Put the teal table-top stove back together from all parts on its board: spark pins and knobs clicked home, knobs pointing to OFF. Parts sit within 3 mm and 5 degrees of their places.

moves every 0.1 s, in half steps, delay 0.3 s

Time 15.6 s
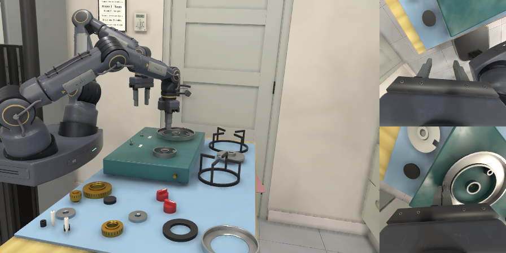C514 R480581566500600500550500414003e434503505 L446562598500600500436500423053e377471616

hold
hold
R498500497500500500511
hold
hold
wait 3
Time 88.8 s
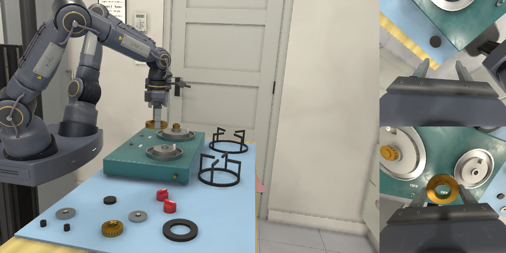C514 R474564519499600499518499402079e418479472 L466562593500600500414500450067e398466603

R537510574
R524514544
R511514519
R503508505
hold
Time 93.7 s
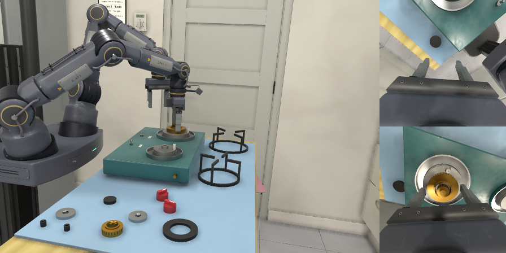C514 R489574549500600500518500402088e434498497 L466562594500600500414500450067e398466603

R476488382
R474498379
R472504378
R472508378
R474512376
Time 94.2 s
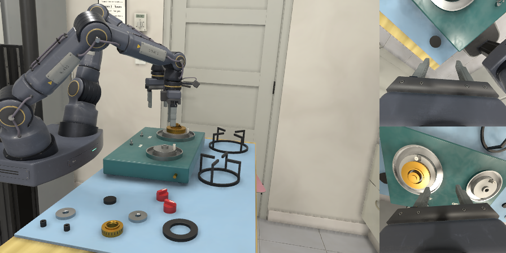C514 R485566526500600500518500402064e427487481 L466562593500600500414500450067e398466603

R474516376e463488426
R474516379
R474518379
R474520379
R474520384
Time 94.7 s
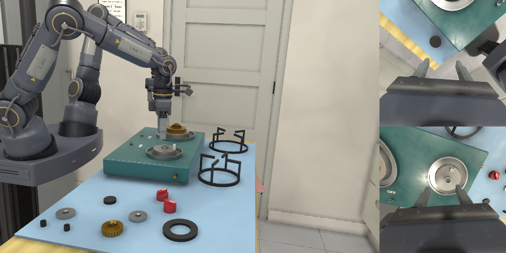C514 R478569493500600500518500402064e416480460 L466562593500600500414500450067e398466603

R473520382
R474522379
R476524382
R474524384
R474526379
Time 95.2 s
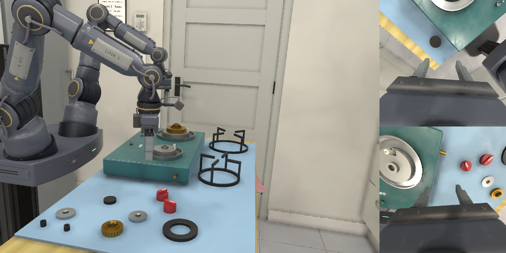C514 R471575459500600500518500402064e405478446 L466562593500600500414500450067e398466603

R474526384
R473528382
R475528385
R479526400
R481524418
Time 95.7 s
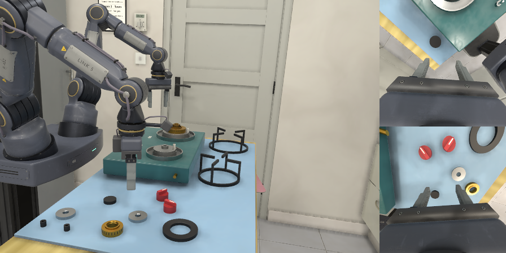C514 R465582426500600500518500402064e400481435 L466562593500600500414500450067e398466603

R486518442
R492514464
R495508482
hold
hold
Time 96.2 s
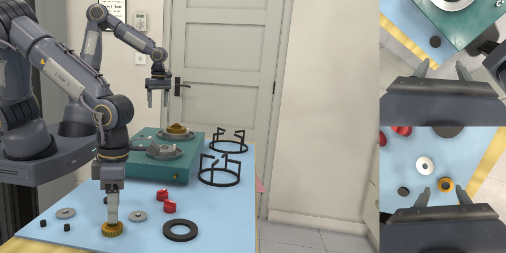C514 R460589403500600500518500402064e399487427 L466562593500600500414500450067e398466603

hold
hold
hold
R501498504
hold
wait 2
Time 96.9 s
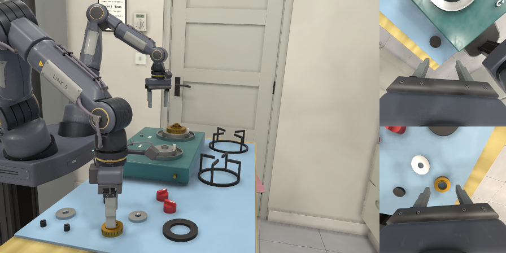C514 R460590402500600500518500402064e399488426 L466562593500600500414500450067e398466603

R498514501
R497530500
R496534501
R496526501
R498518501
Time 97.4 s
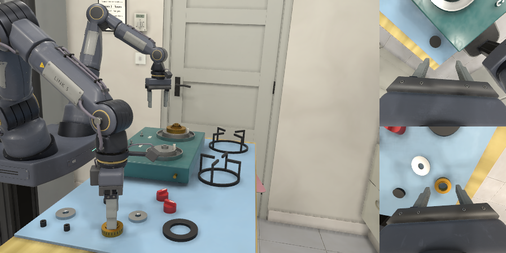C514 R460592402500600500518500402064e400489426 L466562593500600500414500450067e398466603

R498510501
R500504500
hold
R497498500
R497498500500500500473
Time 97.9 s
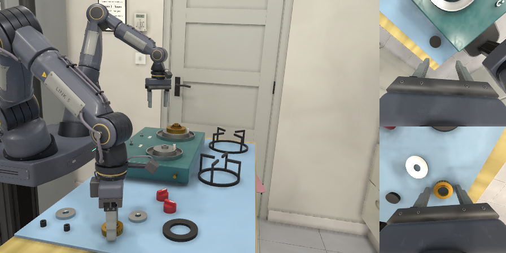C514 R460598402500600500518500402064e402492424 L466562593500600500414500450067e398466603

R498498501
hold
hold
hold
hold
hold
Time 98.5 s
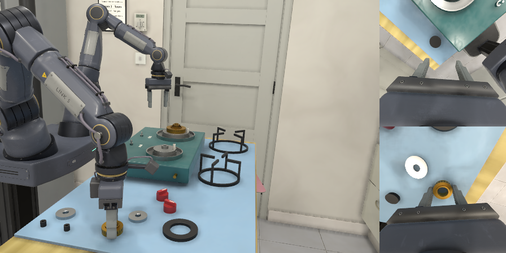C514 R460598402500600500518500402047e402492424 L466562593500600500414500450067e398466603

hold
R500484507e492496499
R502470520
R511458551
R520452584
R525450605
R527452615
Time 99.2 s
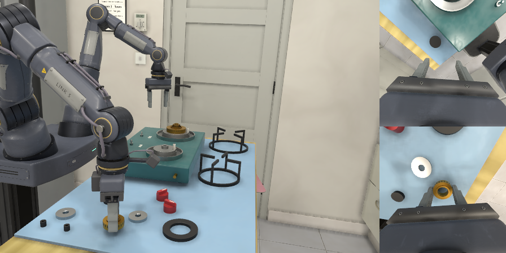C514 R461594405500600500518500402047e400490425 L466562593500600500414500450067e398466603

R529454621
R527458618
R528460622
R529464621
R529466621
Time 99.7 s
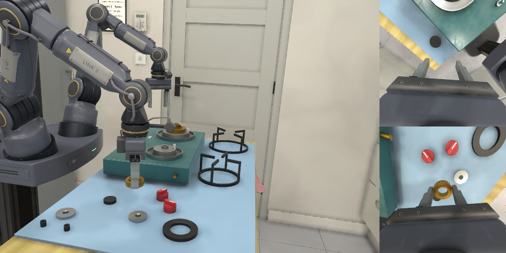C514 R468582435500600499518499402047e402482436 L466562593500600500414500450067e398466603

R530468623
R529472621
R529476617
R524486603
R518494585
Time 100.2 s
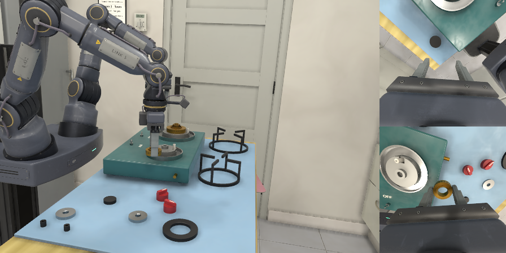C514 R477573469499600499518499402047e408479448 L466562593500600500414500450067e398466603

R512504555
R506510530e521512509
R501508512
hold
hold
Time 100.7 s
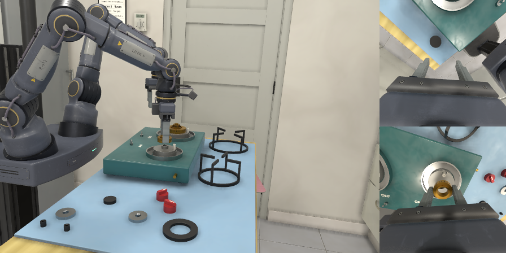C514 R482571492499600499518499402047e417481460 L466562594500600500414500450067e398466603

hold
hold
hold
R498500497
hold
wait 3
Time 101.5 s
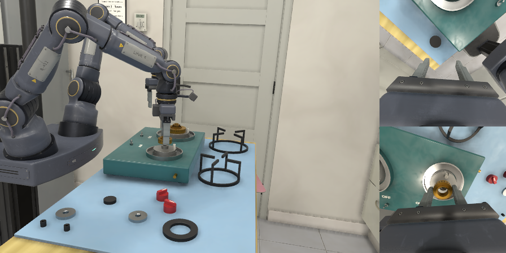C514 R482572492500600500518500402047e419482459 L466562593500600500414500450067e398466603

R498502497
R498506497
R496508498
R497508500
R497508500
R497508500
R497510500
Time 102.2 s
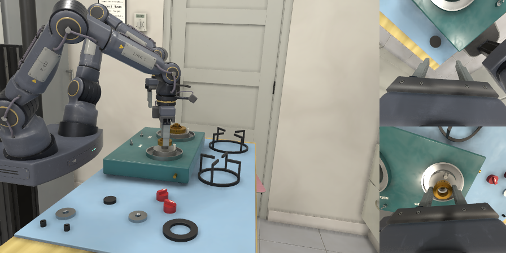C514 R482574492500600500518500402047e419482459 L466562593500600500414500450067e398466603

R499510498
R499508498
R497504500
R497502500
hold
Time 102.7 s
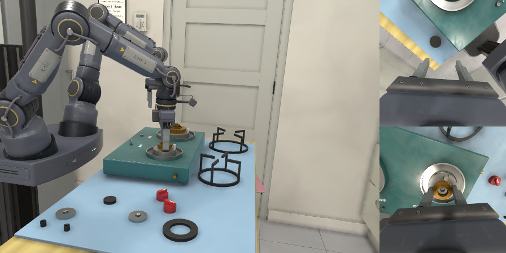C514 R482577492500600500518500402047e420483459 L466562593500600500414500450067e398466603

hold
R497500500500500500510
R497500500500500500509
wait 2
R500490500
R500476500
